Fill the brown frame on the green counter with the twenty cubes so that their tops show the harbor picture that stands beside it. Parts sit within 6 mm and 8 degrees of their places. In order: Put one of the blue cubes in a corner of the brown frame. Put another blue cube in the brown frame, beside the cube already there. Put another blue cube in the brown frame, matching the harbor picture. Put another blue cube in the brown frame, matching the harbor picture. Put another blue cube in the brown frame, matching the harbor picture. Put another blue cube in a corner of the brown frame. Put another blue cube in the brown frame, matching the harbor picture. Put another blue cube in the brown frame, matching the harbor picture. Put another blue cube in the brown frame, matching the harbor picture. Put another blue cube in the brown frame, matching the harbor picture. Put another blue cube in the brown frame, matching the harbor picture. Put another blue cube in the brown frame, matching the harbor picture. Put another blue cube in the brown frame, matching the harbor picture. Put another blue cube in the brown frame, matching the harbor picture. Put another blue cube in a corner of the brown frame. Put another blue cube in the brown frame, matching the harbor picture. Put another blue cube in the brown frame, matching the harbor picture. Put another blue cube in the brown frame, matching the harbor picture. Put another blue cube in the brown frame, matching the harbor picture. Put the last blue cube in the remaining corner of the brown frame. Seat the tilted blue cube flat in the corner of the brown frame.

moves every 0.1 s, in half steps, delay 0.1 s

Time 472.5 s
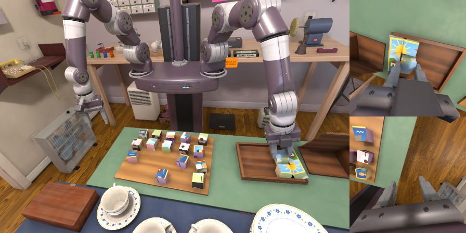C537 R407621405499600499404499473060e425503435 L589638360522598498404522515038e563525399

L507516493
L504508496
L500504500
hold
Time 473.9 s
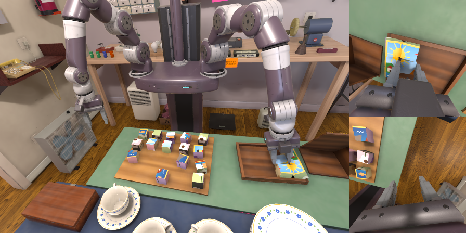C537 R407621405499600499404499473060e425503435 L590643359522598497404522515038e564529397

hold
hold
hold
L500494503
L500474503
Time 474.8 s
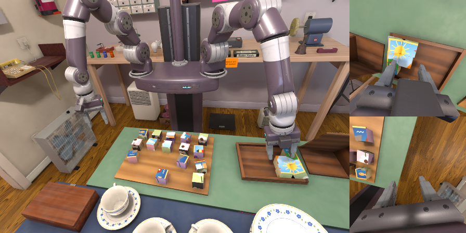C537 R407621405499600499404499473060e425503435 L585635361519598497403520515060e560521401

L397494541503498517500
L392500543503498517500
L390500545503498517500
L389500546504500518500
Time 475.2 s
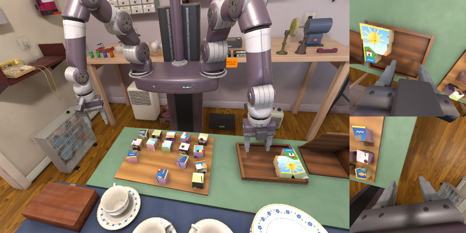C537 R407621405499600500404499473060e425503435 L566634368511599498401511513060e554517403

L390500545503500517500
L392500543
L393500545500498506500
L393500545
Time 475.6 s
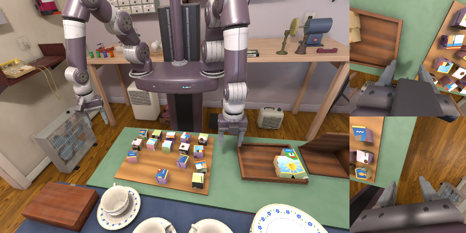C537 R407621405499600499404499473060e425503435 L544634377502600499401502513060e543514406

L395500543
L395500543501498501500
L393500545
L393500545
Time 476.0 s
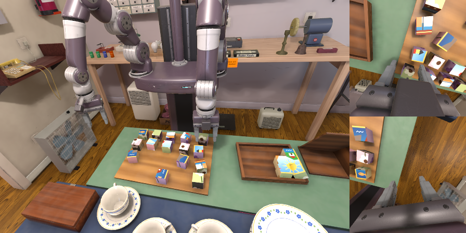C537 R407621405499600499404499473060e425503435 L519634387502600499401502511060e525512412

L393500545501498504500
L396500545
L395498543500498503489
L395498543
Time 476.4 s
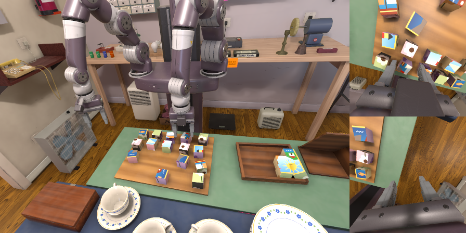C537 R407621405499600499404499473060e425503435 L500634394501600500401501510060e515513417

L395500543
L397500543503498503500
L400500544
L406498541
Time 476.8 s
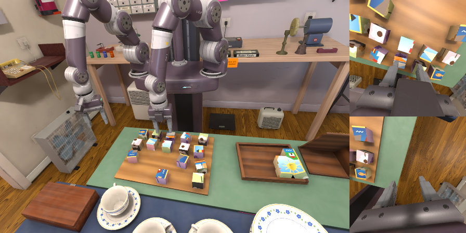C537 R407621405499600499404499473060e425503435 L478634403501600499400501509049e502515423

L413500537
L426504530500498503500
L443508524
L462516518
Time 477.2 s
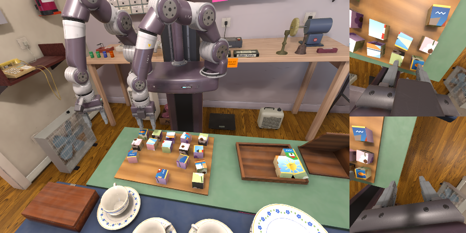C537 R407621405499600499404499473060e425503435 L460635410501600500400501509049e493519429

L476520512
L490514507
hold
hold
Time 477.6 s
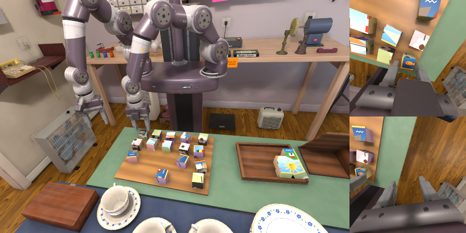C537 R407621405499600499404499473060e425503435 L453638412500600500400500508049e488523430

hold
L501508501
L500518500
L501524501
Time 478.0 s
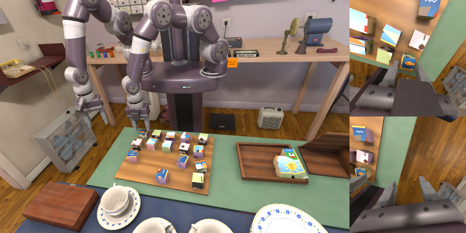C537 R407621405499600499404499473060e425503435 L453639412500600500400500508049e488525429

L503524500
L501514501
hold
L503500503
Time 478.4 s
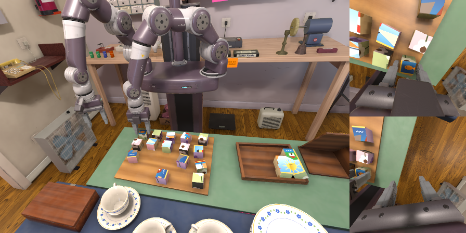C537 R407621405499600499404499473060e425503435 L453643412500600500400500508049e486527429

L503500500500500500460
L503498500500500500460
L501498501500500500460
L501498501500500500490
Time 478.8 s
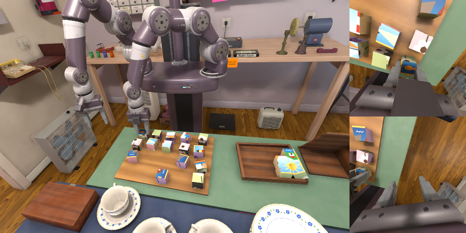C537 R407621405499600499404499473060e425503435 L453644412500600500400500508038e486527429

L501498501500500500490
L501498501500500500490
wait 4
L503476500
R507498502500498500500 L506452500
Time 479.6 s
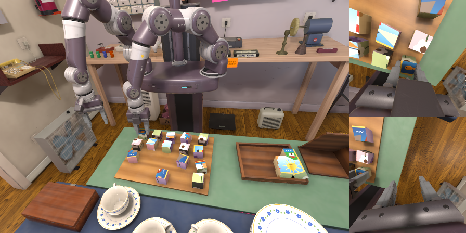C537 R407621405499600499404499473060e425503435 L453644412501600500400500508038e486528429

R525502503499490499500 L517434497
R545506504500480497500 L535432494
R564510505499470496500 L565446487
R573512504497464494500 L594468479500502500500
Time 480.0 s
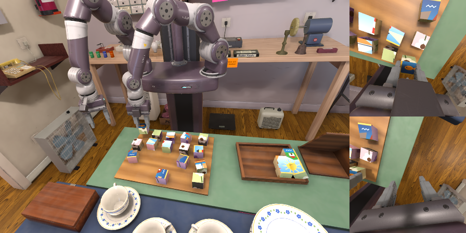C537 R411622406500600499406500466060e427503435 L457632412500600500400500508038e492518430

R578514503497462494500 L609486475
R579514504497462494500 L611496474
R578514503494464494500 L612500475
R578514506494464494489 L612500475500502497500
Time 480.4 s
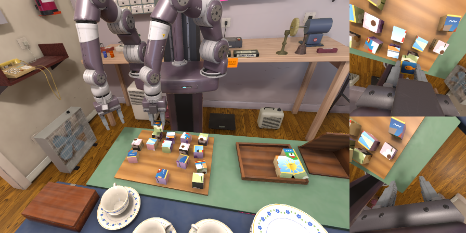C537 R427626406504600499418503443060e434503432 L477628407499600500400499509038e505510428

R578512506496462493500 L612500475
R579512504496462493500 L614500476
R581512503494462494500 L614500474
R579514504494462494500 L612500475497502497500
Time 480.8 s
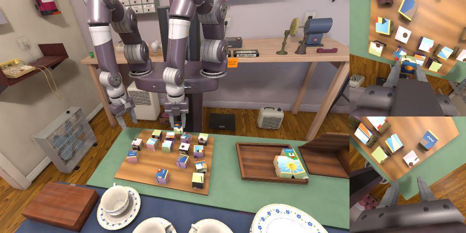C537 R443629407508600497436503423049e442505430 L500628402499600501401499510038e517507423

R578512503494464494500 L612500475
R576512504493464493500 L612500475
R571514504493466493500 L612500475500500497500
R562518504494468494500 L612500475500502497500
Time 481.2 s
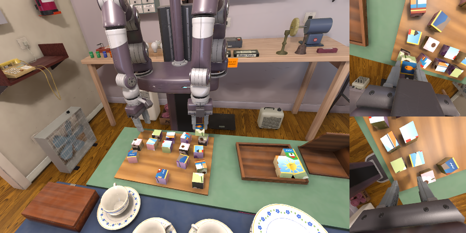C537 R459632408512599496459502409049e452509431 L523628396499600500401499511038e531506419

R544522502496476496500 L612500475
R527524499496484496500 L614500474
R511516500 L612500475500502494500
R504504501 L612498475497502491500
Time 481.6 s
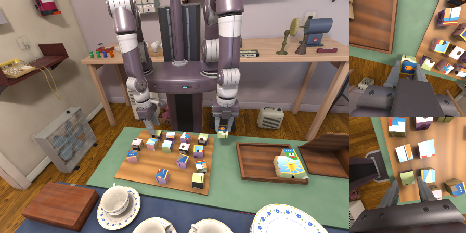C537 R469638408516599496477500403049e457515432 L549628390499600500401499512038e548507415

L615498475499502487500
L616498477497500483500
L615500475498500480500
L612498475498502480500
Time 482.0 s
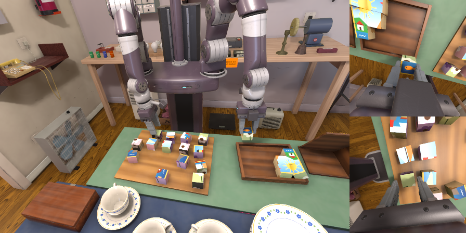C537 R470638408516599496477499403049e457515432 L569628385505600499401505514038e557508414

L605498476497502483500
L594498479497500486500
L580498482497500486500
L567500486499500487500
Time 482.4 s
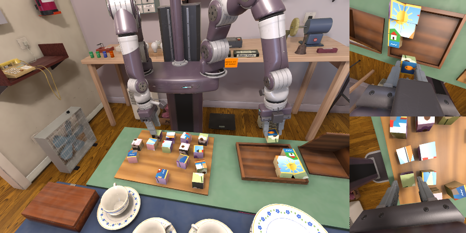C537 R470638408516599496477499403049e457515432 L590629380516599498402516514038e565512413

L547510491499500490500
L531516495
L514512497
hold
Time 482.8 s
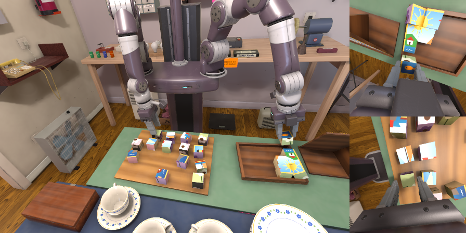C537 R470638408516599496477499403049e457515432 L601631378522598497403522514038e570516411

hold
L500496503499500499500
L500498503
hold
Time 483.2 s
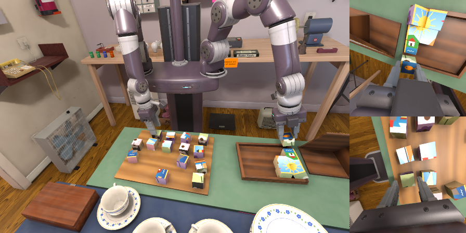C537 R470638408516599496477499403049e457515432 L602632378522597497404523514038e570517411

L497502503
R496502501 L499516501
R494506503 L499532499
R496510501 L499532496500502500500
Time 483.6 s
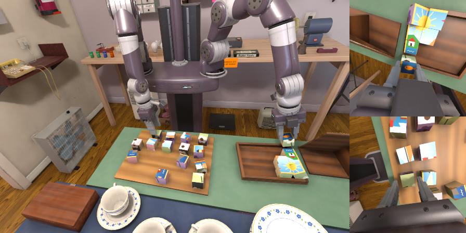C537 R470638408516599496477499403049e457515432 L602633378522597497404523514038e571518410

R499512501 L497522497
R501518501 L499514499
R503522503 L499512501
R503516503 L501516501
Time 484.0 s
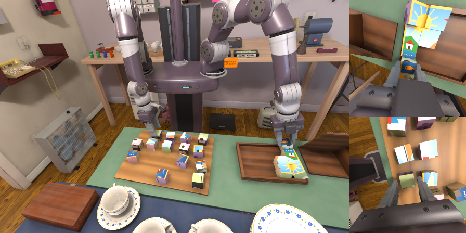C537 R469641408516599496477500403049e457518432 L602639377522597497404522515038e572523408

L501518501
L501512501
L501504501
R497498503 L499500501
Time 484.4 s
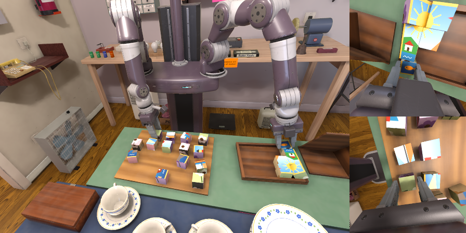C537 R470643408516599496477499403049e457520431 L602643377522597497404522515038e573526407

hold
hold
R499498501500498500460
R499498501500500500460
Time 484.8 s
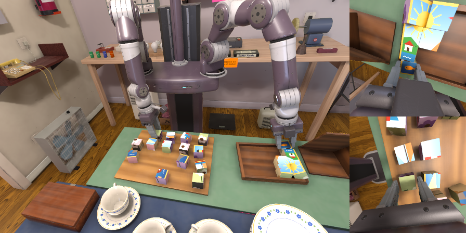C537 R470643408516599496477499403049e457520431 L602643377522597497404522515038e573526407

R499500501500500500460
R499500501500500500490
R499500501500500500490
R499500501500500500490
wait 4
R500476503 L499500501500500500522
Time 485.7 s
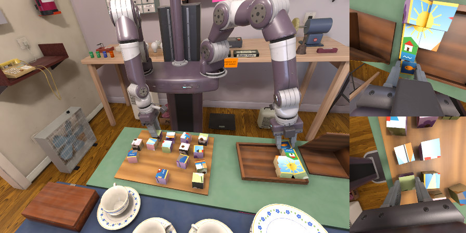C537 R470643408516599496477500403038e457520431 L602643377522597497404522515038e573526407

R501454501 L500496503
R506442497499506499500 L500478503
R511442495499512493500 L499458501
R523450489500522486500 L491448503503510503500
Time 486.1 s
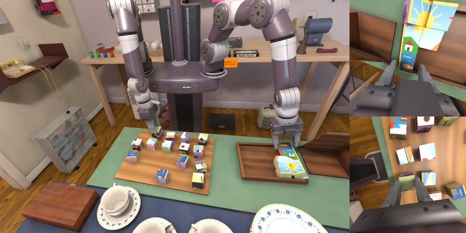C537 R470636408516599495476499403038e457513433 L603642377522597497404522515060e573525407

R533464482500534480500 L480448505507522510500
R546474473503542475500 L459456506510532516500
R556476468505548470500 L440464507508538520500
R561478466506550466500 L426470507507544530500
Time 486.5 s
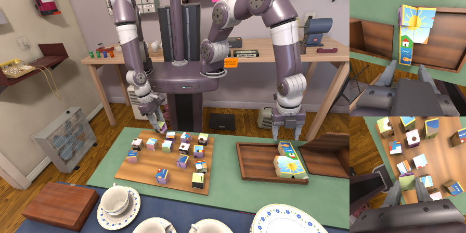C537 R477628404527596491455505411038e457509437 L598631377516599498406516529060e571516409

R563482464509550463500 L418472507505546537500
R566484464511550462500 L412472507501548538500
R564484463513550462500 L409470507495548535500
R564482463518548461500 L408468505491550534500
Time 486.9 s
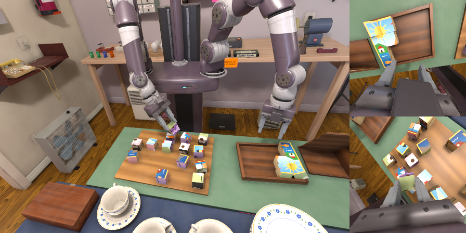C537 R493624395548586483427528437038e459513436 L580625379490600500422493562060e567509412

R563484464519546459500 L407466507488552531491
R564484463519544459500 L404466507485552531500
R563482464522542459500 L404466507482550531500
R557484470522536462500 L407464507480550531500
